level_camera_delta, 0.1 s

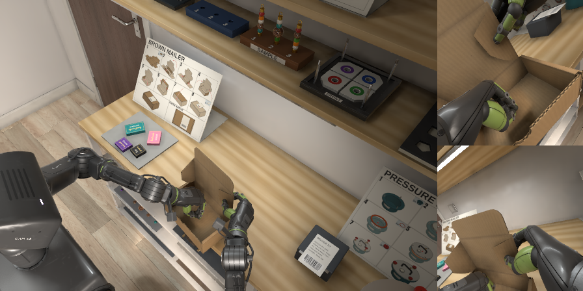R 26 927 582, -46 47 75, 76 -22 61, 3, tips 13 40 123, 23 59 125, 6 57 123, -10 43 56, -22 42 51. L -72 1060 605, 13 99 -6, -90 10 -42, 0, tips 14 -39 121, 23 -47 124, 4 -45 122, -10 -42 61, -21 -40 55. Base. Camera 1876, 0 75 66, 100 0 0

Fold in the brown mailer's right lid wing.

R504493506510498491503t501500500i500501500m500503500r500500500l500500500 L495520498499500504500t502481492i498507497m499502499r500500500l500499500 B500500500
